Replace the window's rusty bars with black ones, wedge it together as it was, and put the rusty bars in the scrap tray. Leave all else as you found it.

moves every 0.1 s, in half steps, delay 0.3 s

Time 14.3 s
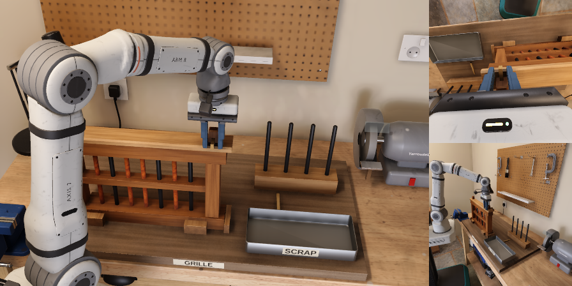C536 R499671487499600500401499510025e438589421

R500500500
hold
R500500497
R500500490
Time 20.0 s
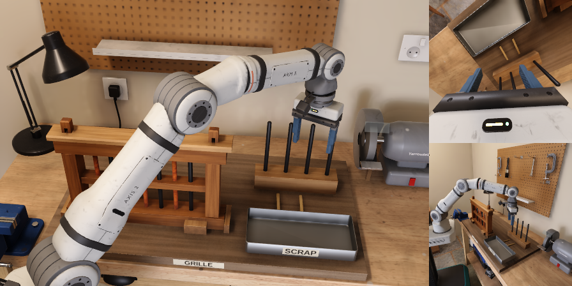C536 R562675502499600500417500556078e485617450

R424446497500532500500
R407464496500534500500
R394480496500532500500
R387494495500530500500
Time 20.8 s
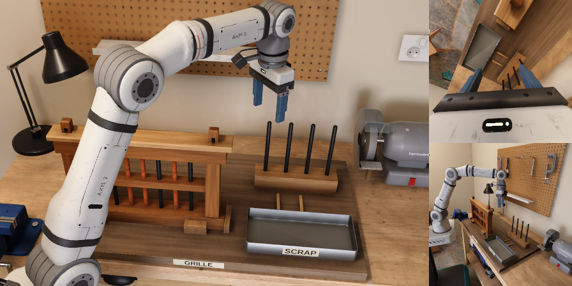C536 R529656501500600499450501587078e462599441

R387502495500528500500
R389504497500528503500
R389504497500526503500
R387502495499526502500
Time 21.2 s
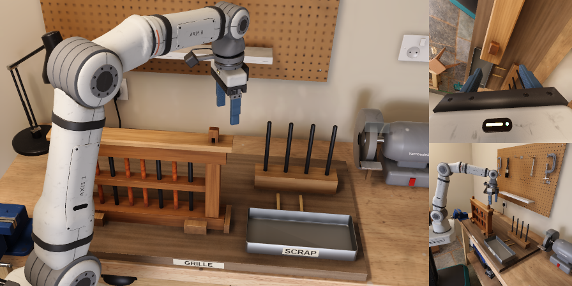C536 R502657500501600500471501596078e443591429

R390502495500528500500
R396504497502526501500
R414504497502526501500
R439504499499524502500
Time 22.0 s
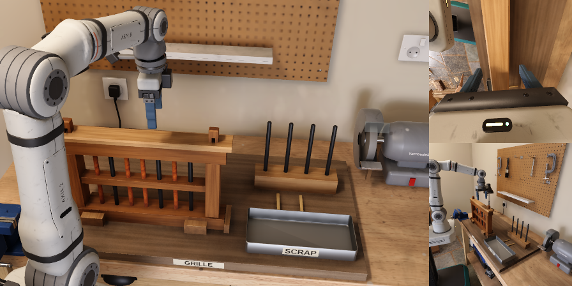C536 R462660499500600499508501600078e429588414

R479562501
R492550501
R500530500
hold
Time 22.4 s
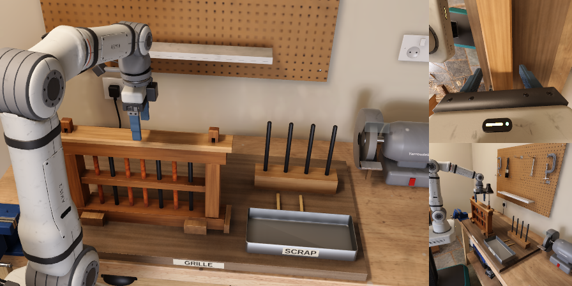C536 R455670499500600499510501599078e428588414

hold
hold
hold
R500500500500500500460
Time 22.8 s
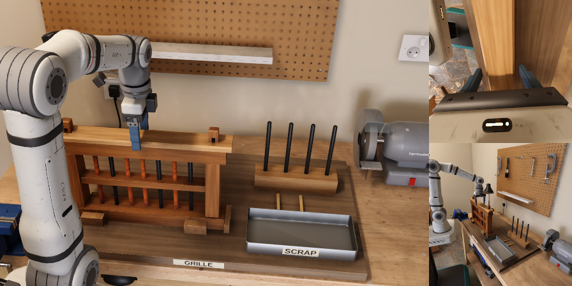C536 R455674499500600499510501599078e429588415

R500500500500500500460
R500500500500500500460
R500500500500500500460
R500498500500500500460
R500498500500500500490
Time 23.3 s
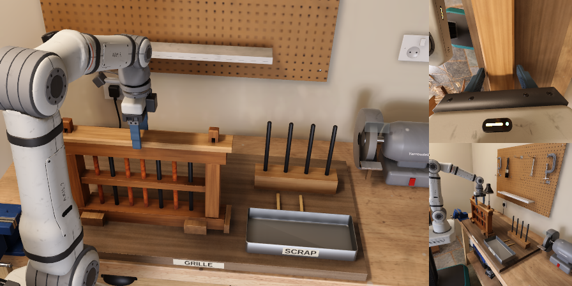C536 R455674499500600499510501599062e429588415

R500498500500500500490
R500488500500500500490
R500474500
R500454500
R499440502
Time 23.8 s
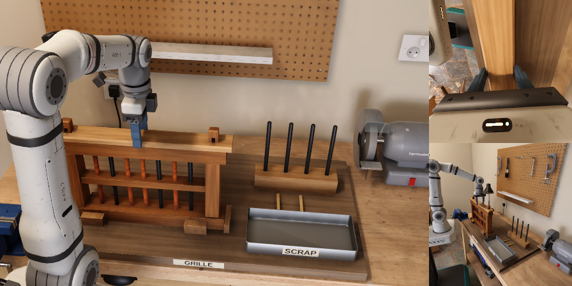C536 R455674499500600499510501599057e429588415

R501430506
R502428517
R503444544
R503472572
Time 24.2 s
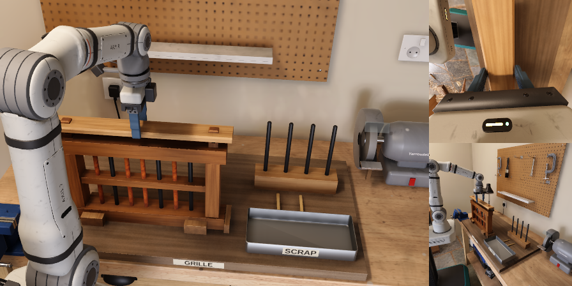C536 R455664499500600499510501599058e428588413

R504498596
R506518603
R508546587
R507572570
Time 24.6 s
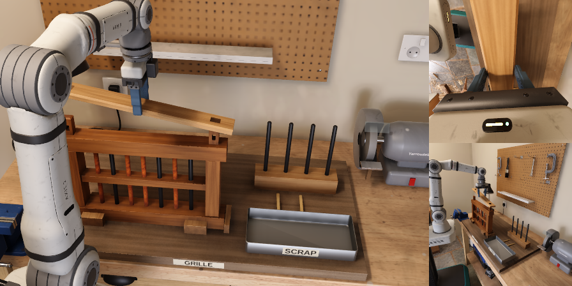C536 R456654510500600499511501599058e431589425

R504592545
R504604524
R501608508
R499608504
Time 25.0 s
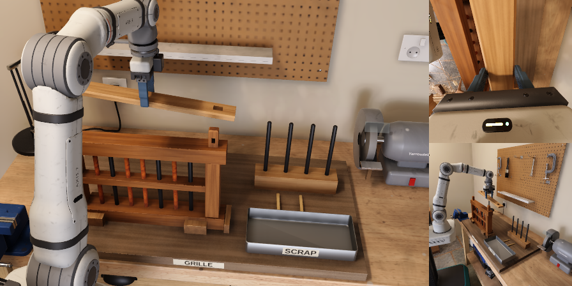C536 R458663526500600499510501599057e434592438

R500608503
R500608503
R499606502
R499604502
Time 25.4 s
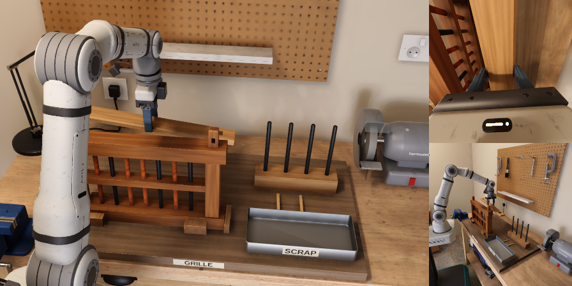C536 R458689530500600499510501599057e437596449

R500604503
R500604503
R500598503
R502586501
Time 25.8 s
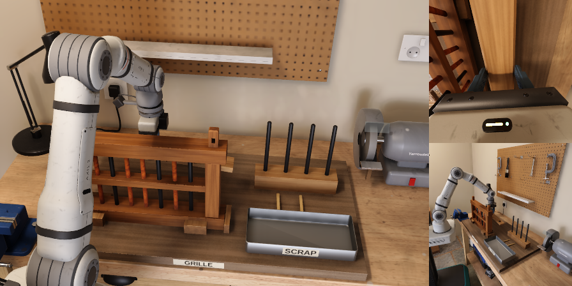C536 R458713530500600499510501599057e439602459

R500560500
R500538500
R498524499
R498518499
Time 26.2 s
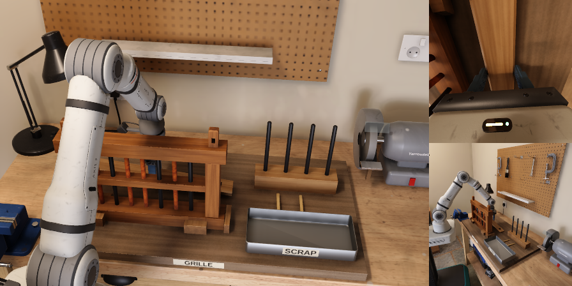C536 R458734531500600499510501599058e442609470

R500508500500500503500
hold
hold
R500504500500500500512
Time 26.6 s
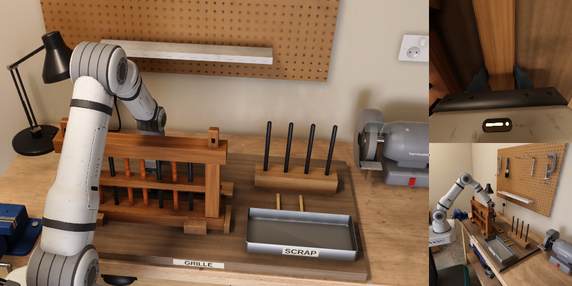C536 R458738531500600499510501599058e442611472

hold
hold
hold
hold
hold
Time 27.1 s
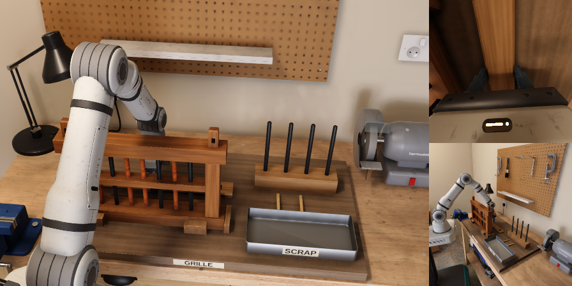C536 R458738531500600499510501599059e442611472

R500496500
R500484500
R500470500
R500446500
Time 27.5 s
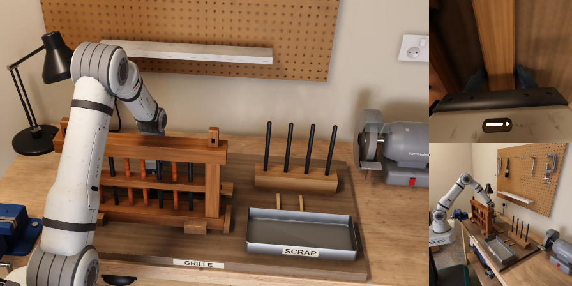C536 R458739531500600499510501599070e442611472

R501424498
R501406496
R499398494
R501392496
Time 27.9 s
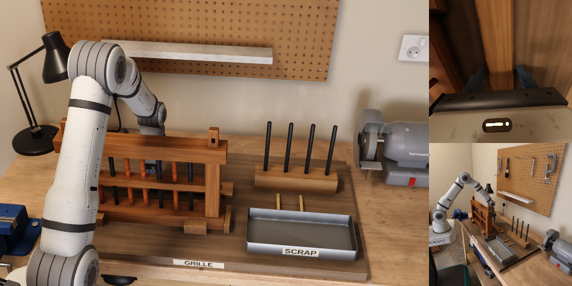C536 R458733531500600499510501599070e441608468

R501392496
R502392494
R501392493
R500392490
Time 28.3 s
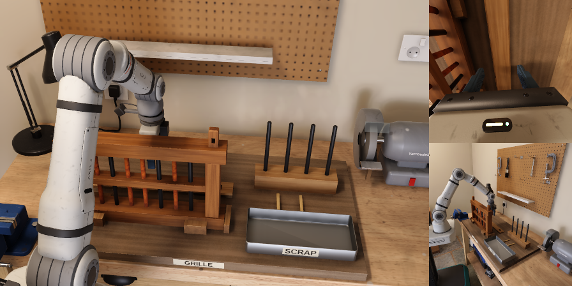C536 R458708530500600499510501599070e438599454

R500392484
R499396473
R497404459
R493428440
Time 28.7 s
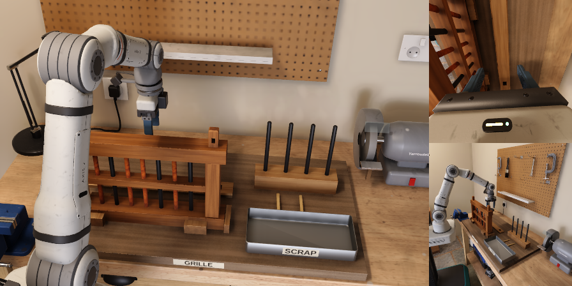C536 R459684528500600499510501599070e436594443

R491456423
R488488407
R488514405
R490536427
